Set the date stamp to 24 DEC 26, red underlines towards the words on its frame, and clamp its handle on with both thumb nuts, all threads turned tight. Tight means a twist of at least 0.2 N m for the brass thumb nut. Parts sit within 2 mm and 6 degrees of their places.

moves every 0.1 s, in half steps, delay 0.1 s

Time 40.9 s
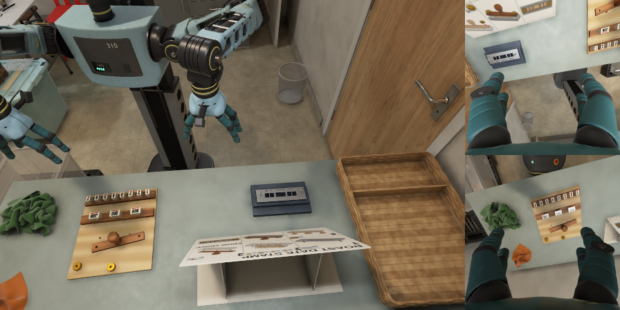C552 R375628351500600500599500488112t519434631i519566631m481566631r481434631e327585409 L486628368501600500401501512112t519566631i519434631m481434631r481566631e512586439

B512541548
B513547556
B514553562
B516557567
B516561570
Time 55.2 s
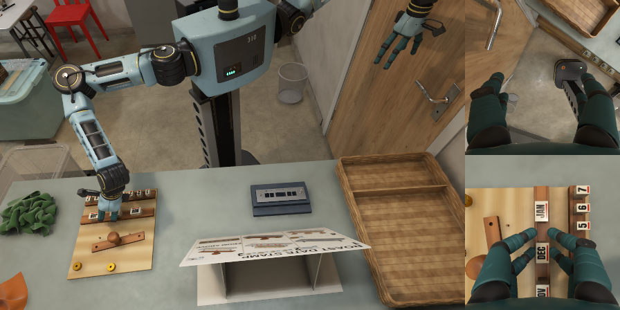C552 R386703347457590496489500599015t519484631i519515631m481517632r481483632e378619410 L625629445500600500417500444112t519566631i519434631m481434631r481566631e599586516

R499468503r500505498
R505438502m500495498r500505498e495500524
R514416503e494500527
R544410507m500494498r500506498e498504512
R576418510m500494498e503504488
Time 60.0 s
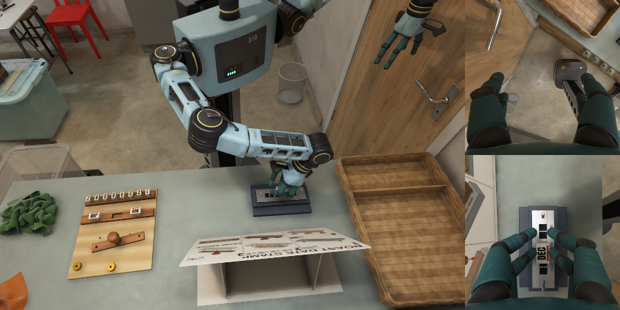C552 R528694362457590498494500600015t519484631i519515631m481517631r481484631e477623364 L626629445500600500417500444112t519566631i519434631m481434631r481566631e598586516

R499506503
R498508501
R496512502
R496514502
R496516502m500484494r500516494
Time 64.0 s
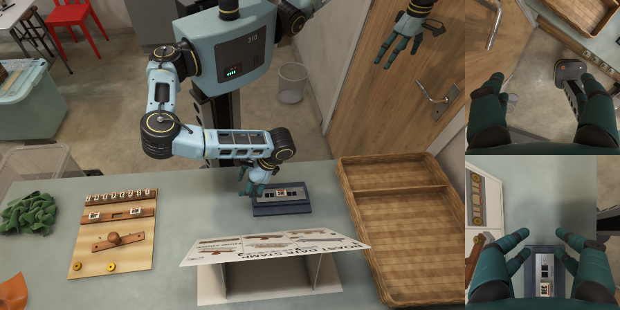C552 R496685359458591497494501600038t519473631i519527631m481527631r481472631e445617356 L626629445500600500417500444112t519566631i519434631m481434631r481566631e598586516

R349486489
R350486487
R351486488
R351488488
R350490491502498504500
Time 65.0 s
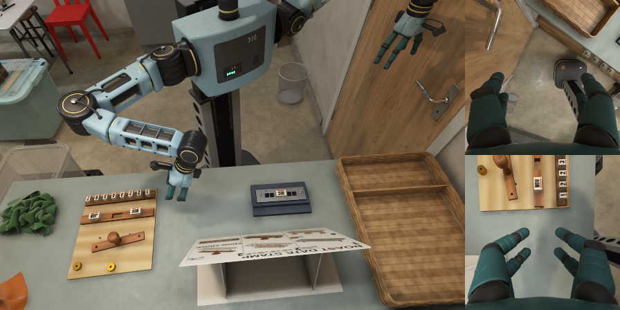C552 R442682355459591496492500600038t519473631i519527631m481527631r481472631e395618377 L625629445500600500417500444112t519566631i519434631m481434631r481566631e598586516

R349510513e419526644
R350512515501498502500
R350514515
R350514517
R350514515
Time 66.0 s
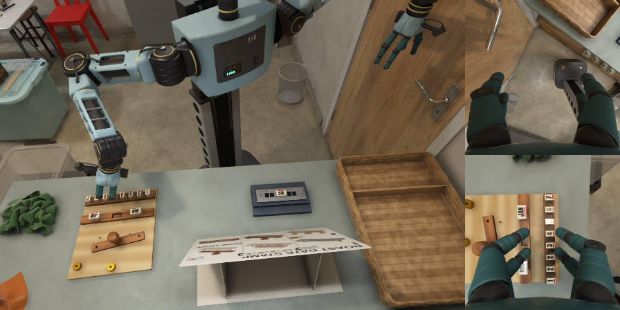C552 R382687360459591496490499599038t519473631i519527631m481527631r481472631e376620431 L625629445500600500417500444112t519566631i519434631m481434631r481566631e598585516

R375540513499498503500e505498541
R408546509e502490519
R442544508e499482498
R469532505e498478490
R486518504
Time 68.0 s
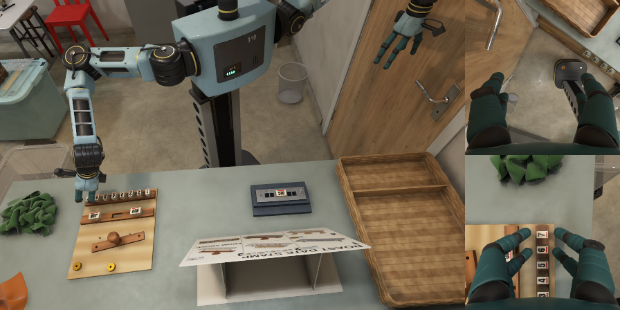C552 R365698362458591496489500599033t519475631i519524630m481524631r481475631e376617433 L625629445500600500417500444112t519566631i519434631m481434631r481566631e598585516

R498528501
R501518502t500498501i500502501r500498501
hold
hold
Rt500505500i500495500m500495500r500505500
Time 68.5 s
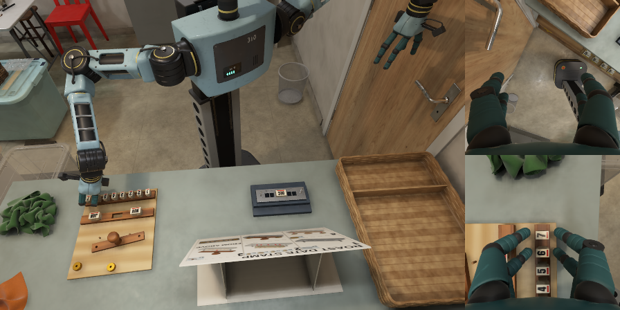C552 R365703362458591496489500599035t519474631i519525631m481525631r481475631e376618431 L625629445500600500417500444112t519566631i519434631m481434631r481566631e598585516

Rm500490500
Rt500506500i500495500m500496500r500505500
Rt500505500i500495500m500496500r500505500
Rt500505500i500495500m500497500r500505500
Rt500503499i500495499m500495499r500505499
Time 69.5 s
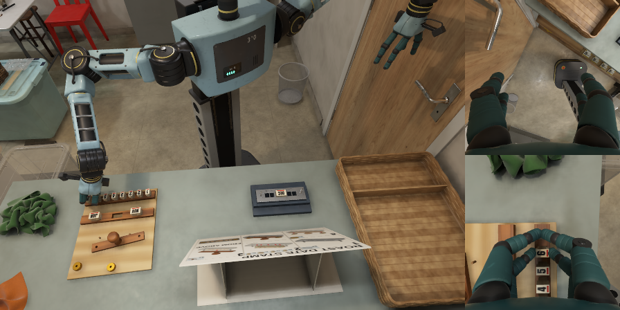C552 R365703362458591496489500599000t519492627i519504626m481516630r481483631e376618431 L625629445500600500417500444112t519566631i519434631m481434631r481566631e598585516

Rt500493503
Rm500498500
R498500501m500497499r500504499
hold
R498498501m500496499
R498484501r500505498e501504508
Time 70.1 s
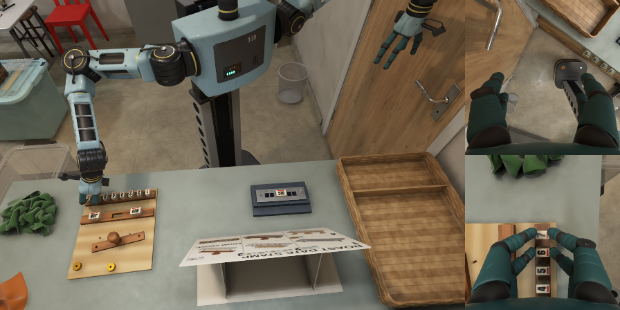C552 R365703362458591496489500599015t519484631i519515631m481518632r481483632e376618431 L625629445500600500417500444112t519566631i519434631m481434631r481566631e598585516

R501466502m500495499
R506436499
R515410500m500494498e501484523
R542400497500502500500r500505498e503484516 Le500502500
R574404494m500494498e502492499
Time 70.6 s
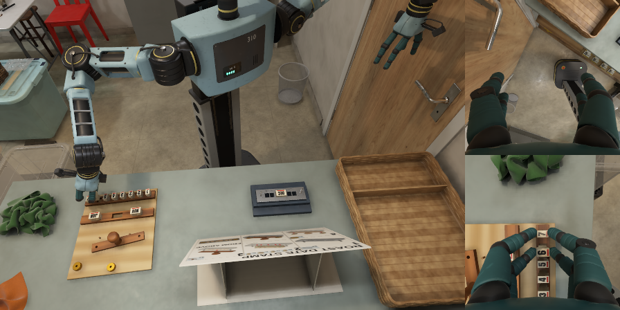C552 R366693361458591495489500599015t519484631i519515631m481518632r481483632e377616435 L625629445500600500417500444112t519566631i519434631m481434631r481566631e599585516

R606428493m500494498r500506498
R629450490m500493498
R641470489
R647480486502502499500r500507498e498510405
R649484486m500493497e504514389
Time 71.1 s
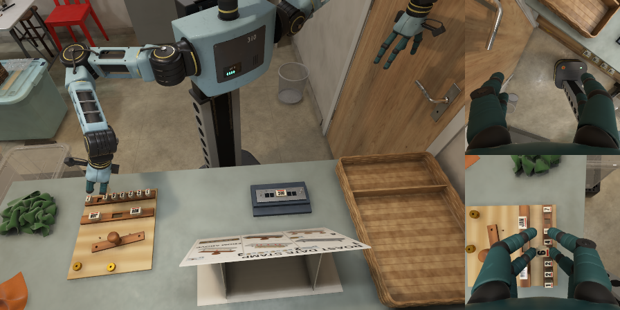C552 R388681359458591495490500599015t519484631i519515631m481517632r481483631e376616426 L625629445500600500417500444112t519566631i519434631m481434631r481566631e599586516

R649486487m500492497e514520376
R649486487500502500500r500508498
R649486487
R650486489500502500500
R651488491m500492497r500509497
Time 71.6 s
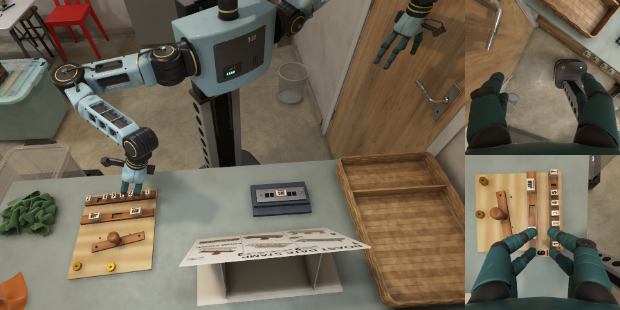C552 R414678357458590496491500600015t519484631i519515631m481517631r481483632e378618406 L625629445500600500417500444112t519566631i519434631m481434631r481566631e599585516

R650492494
R652496497501502497500m500491497
R652500504r500510497
R652504508
R650506513499502498500e632494392
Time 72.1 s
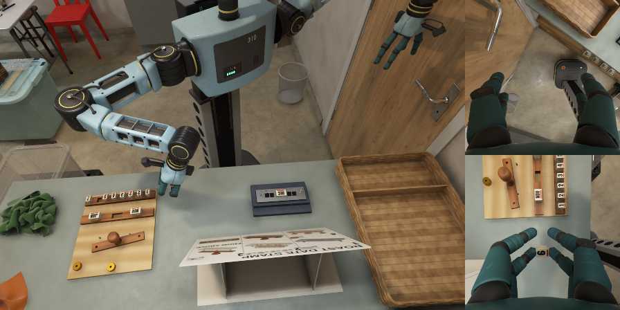C552 R446677355458590497492500600015t519484631i519515631m481517631r481483632e398618374 L625629445500600500417500444112t519566631i519434631m481434631r481566631e599586516

R651510515m500490497r500510496
R650512518499502498500
R650512520r500511496
R650512520501502497500e655490450
R650512520m500489497e657488465
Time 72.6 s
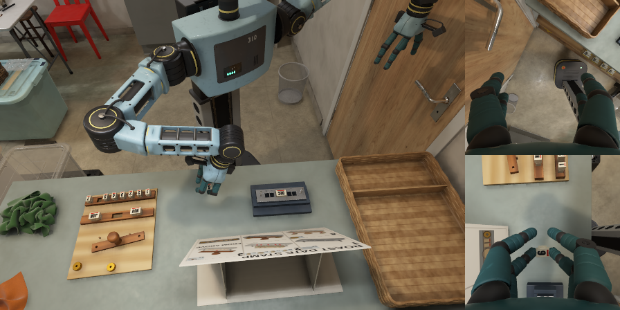C552 R475679357457590497493500600015t519484631i519515631m481517631r481483631e426618359 L626629445500600500417500444112t519566631i519434631m481434631r481566631e599586516

R650514518499502498500r500511496e656490478
R650514518499502498500e655484496
R645518518e651492506
R636522517m500488496e641500517
R607536515r500512496
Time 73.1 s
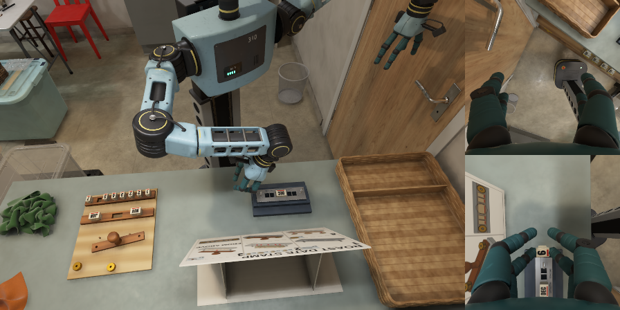C552 R504682360457590498494499600015t519484631i519515631m481517632r481483631e455615357 L626629445500600500417500444112t519566631i519434631m481434631r481566631e599585516

R574550509
R539558505m500488495
R516554502
R503538503m500487495
R501520502r500513495
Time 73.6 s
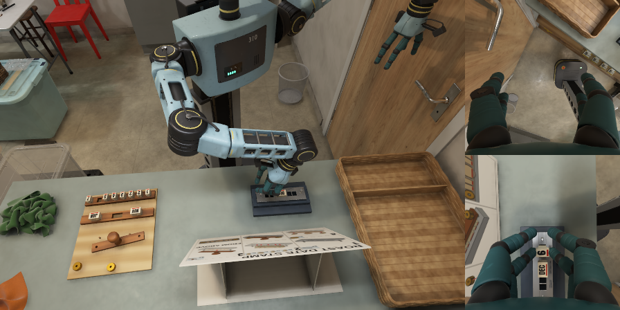C552 R516691361457590498494499600015t519484631i519515631m481517631r481483631e466620359 L626629445500600500417500444112t519566631i519434631m481434631r481566631e599586516

hold
hold
Rm500487495
hold
Rr500514495
hold
R496500500m500486495
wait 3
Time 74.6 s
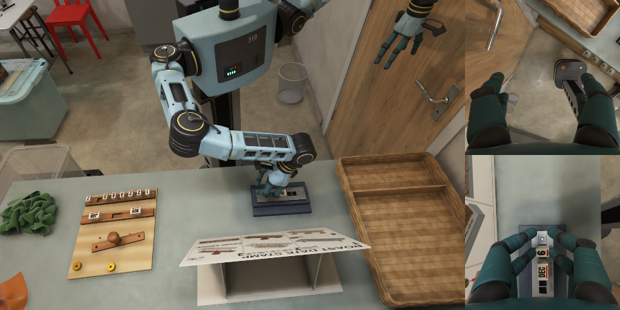C552 R516693361458591498494500600015t519484631i519515631m481516631r481483631e466621359 L626629445500600500417500444112t519566631i519434631m481434631r481566631e599586516

Rr500515494
R496500502m500486494
R496502502m500485494
R496506502500502500500
R496512502
R496514502r500516494
R497516499
R497514499
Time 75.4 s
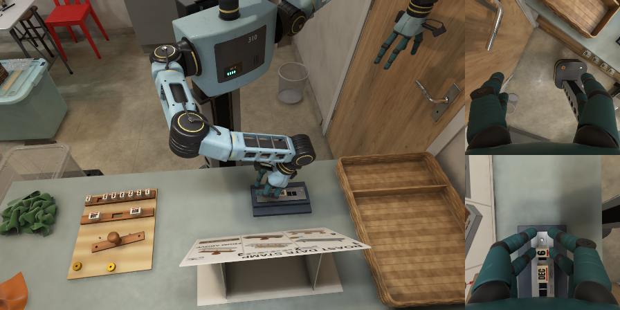C552 R516695362458591498495500600015t519484631i519515631m481516631r481483631e466622360 L626629445500600500417500444112t519566631i519434631m481434631r481566631e599586516

R497514499
R496514502m500484494
R496516502
R496516502r500517494
R496516502
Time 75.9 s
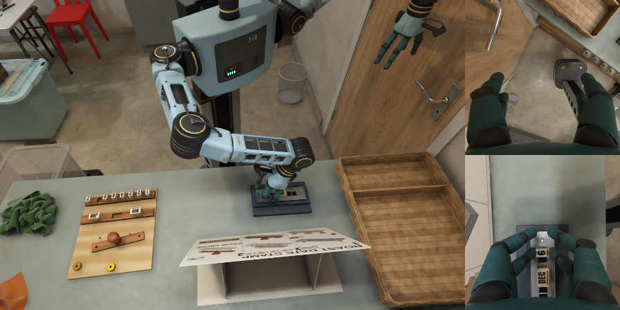C552 R516698361458591498495500600015t519484631i519515631m481516631r481483631e467623360 L626629445500600500417500444112t519566631i519434631m481434631r481566631e599586516

R498512501
R498508501r500517493
hold
Rm500483493
Rr500517493
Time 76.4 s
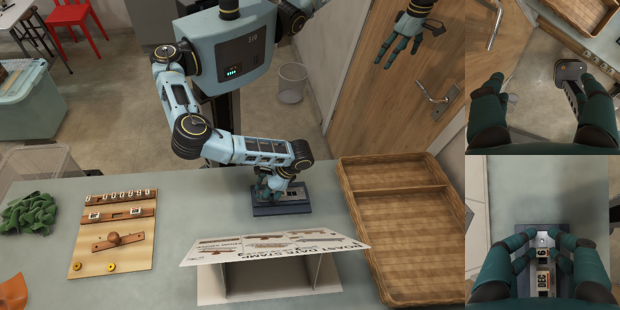C552 R516700361458591498495500600015t519484631i519515631m481516631r481484631e467624360 L626629445500600500417500444112t519566631i519434631m481434631r481566631e599586516

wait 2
Rt500490500i500510500m500493495r500507495
Rt500488500i500513500m500498496r500503496
R498500501m500500496r500500496
Rm500501498r500499498
Rm500502499r500497499
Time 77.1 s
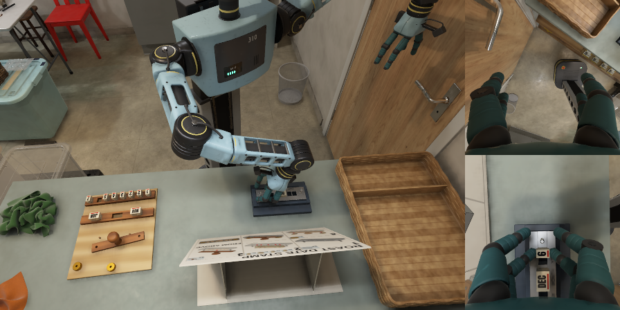C552 R516700361458591498495500600036t519474631i519526631m481518629r481483629e467624360 L626629445500600500417500444112t519566631i519434631m481434631r481566631e599586516

Rm500504500r500496500
Rm500506502r500493502
Rm500507503r500492503
R496496500t500501500i500499500r500495502
R496484500r500497501
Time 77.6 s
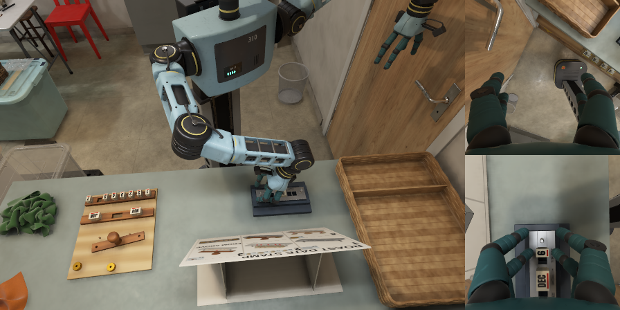C552 R516700361458591498495500600040t519472631i519528631m481525630r481475630e467624360 L626629445500600500417500444112t519566631i519434631m481434631r481566631e599586516

R493468499
R475448498
R450436496
R412438493500498500500
R382450490
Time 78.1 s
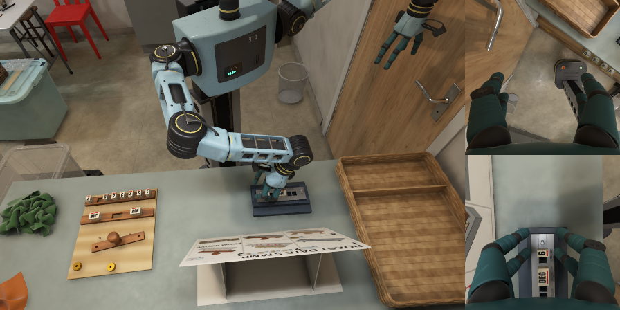C552 R512692361458591498495500600038t519473631i519527631m481527631r481473631e460619358 L626629445500600500417500444112t519566631i519434631m481434631r481566631e599586516

R360466489
R350480487501498502500
R346486486
R347488488
R347490488501498502500
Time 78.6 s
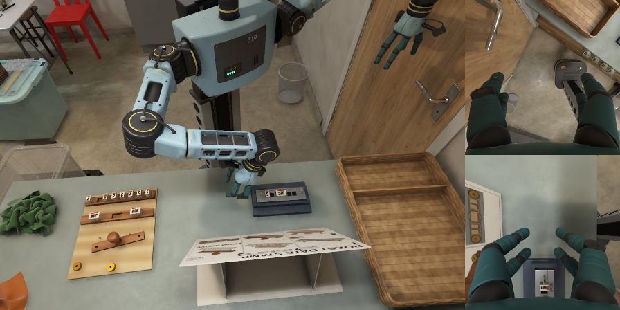C552 R486686358459591497493500600038t519473631i519527631m481527631r481473631e432615357 L626629445500600500417500444112t519566631i519434631m481434631r481566631e599586516

R346492491
R345494495501498502500
R345496500
R344500507502498504500
R346502512
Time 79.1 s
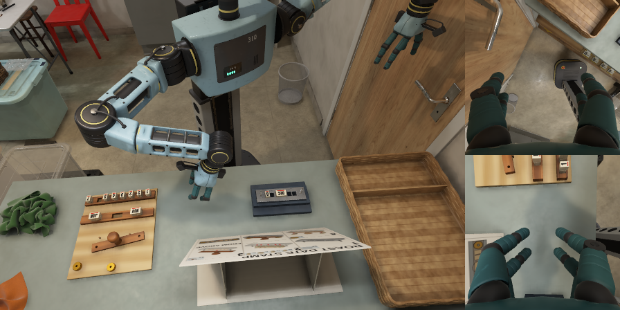C552 R457685357459591497492500600038t519473631i519527631m481527631r481473631e403617370 L625629445500600500417500444112t519566631i519434631m481434631r481566631e599586516

R346506517501498502500
R348508522501498502500e391526645
R347510525e405530659
R348510527499498503500
R348512527
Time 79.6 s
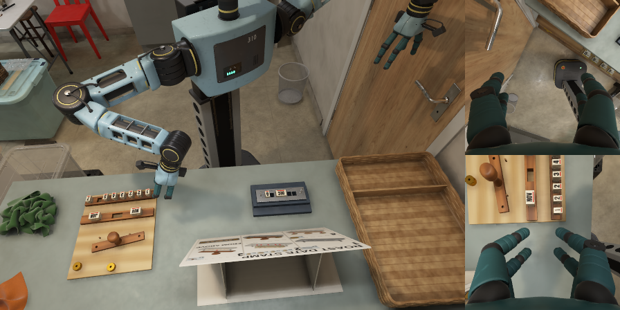C552 R427686360459591497491500600038t519473631i519527631m481527631r481473631e381622399 L625629445500600500417500444112t519566631i519434631m481434631r481566631e599586516

R350516526499498503500
R356526525e478494640
R370536522
R403544518
R438544512499498503500
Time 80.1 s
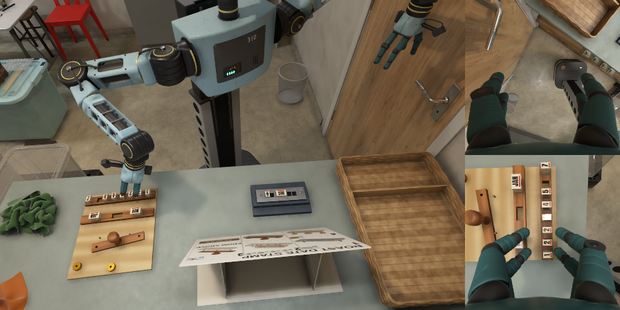C552 R400691364459591496490500600038t519473631i519527631m481527631r481473631e376621425 L625629445500600500417500444112t519566631i519434631m481434631r481566631e599586516

R468532507
hold
R494506502
hold
hold
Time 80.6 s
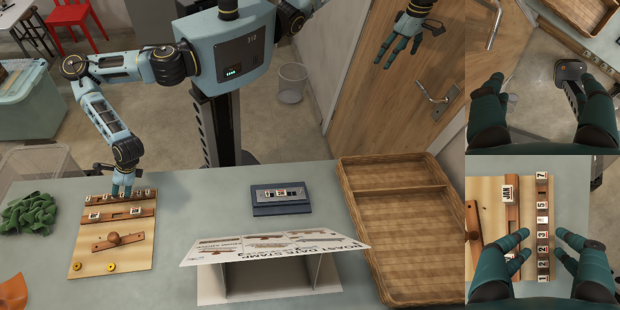C552 R395696365458591495489500599038t519473631i519527631m481527631r481473631e376620426 L625629445500600500417500444112t519566631i519434631m481434631r481566631e599586516

hold
hold
hold
R501500502
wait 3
R500506500t500501500i500499500m500499500
R500516500t500504499i500494499m500494499r500505499
R500528500t500501500i500499500m500499500r500499500
R500534500r500501500e501510487
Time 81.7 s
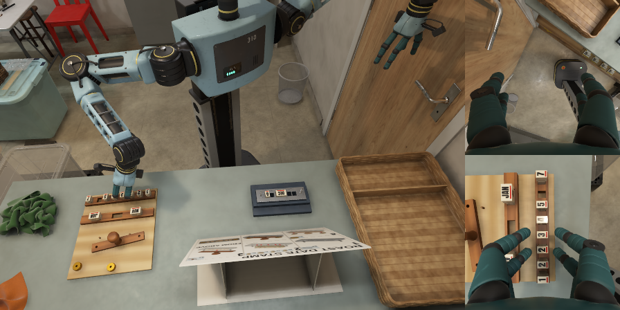C552 R395698365458591495490500599033t519476631i519524631m481524631r481475630e376620425 L625629445500600500417500444112t519566631i519434631m481434631r481566631e599586516

R499534503r500499501
R498528501
R499518503
hold
R501504502500500500500
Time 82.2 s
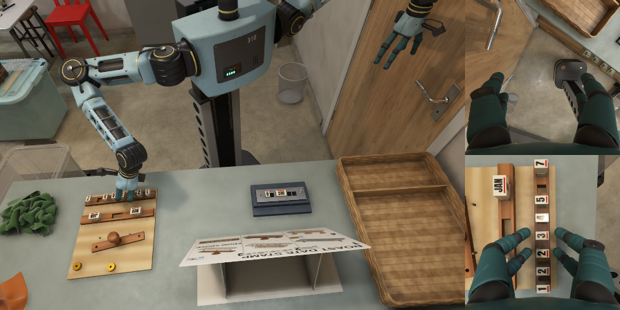C552 R395703365458591496490500599035t519475631i519526631m481525631r481474631e376621423 L625629445500600500417500444112t519566631i519434631m481434631r481566631e598586516

Rt500505500i500494500m500495500r500506500
Ri500490500r500510500
Rt500505500i500495500m500495500r500505500
Rt500505500i500495500m500495500r500505500
Rt500505500i500497500m500495500r500503500
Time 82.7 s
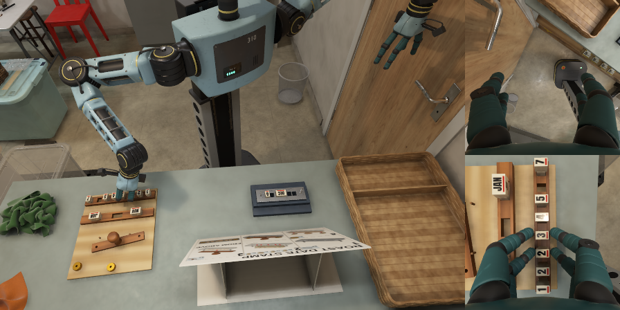C552 R395703365458591496490500599022t519481631i519519631m481520631r481481631e376621423 L625629445500600500417500444112t519566631i519434631m481434631r481566631e598586516

Rt500502499i500496499m500497499r500504499
Rt500507497i500487495m500488495r500514495
Rt500512495i500480491m500479491r500522490
Rt500512495i500481491m500479491r500522490
Rt500506498i500490496m500480492r500520491
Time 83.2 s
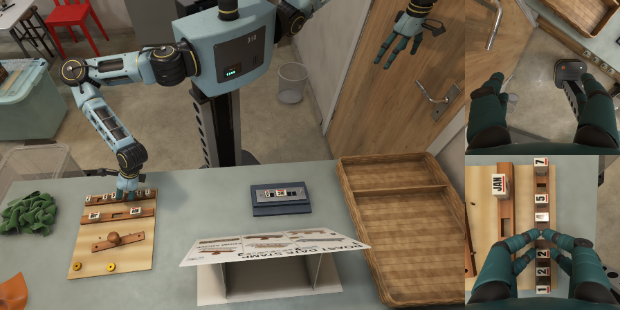C552 R395703365458591496490500599000t519491627i519503626m481517630r481484631e376621423 L625629445500600500417500444112t519566631i519434631m481434631r481566631e598586516

Rt500493504i500512506m500499501r500500501
hold
Rm500498501
Rm500497500r500502500
Rm500496499r500503499
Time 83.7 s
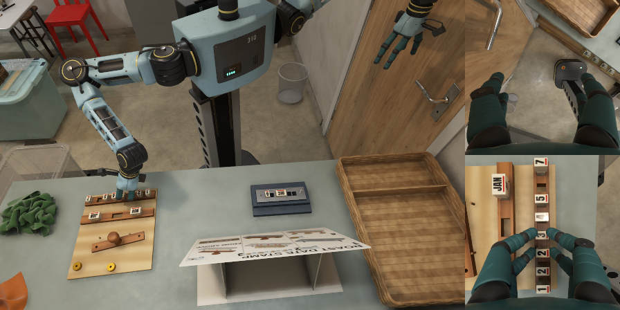C552 R395703365458591496490500599014t519485631i519515631m481518632r481482632e376621423 L625629445500600500417500444112t519566631i519434631m481434631r481566631e598586516

Ri500501500m500496499
Rm500495499r500504499
hold
R498496501m500495499r500504499
R498484501r500505499
R500466500m500495498r500505498
R504436500m500494498r500506498
R513410499e501496522
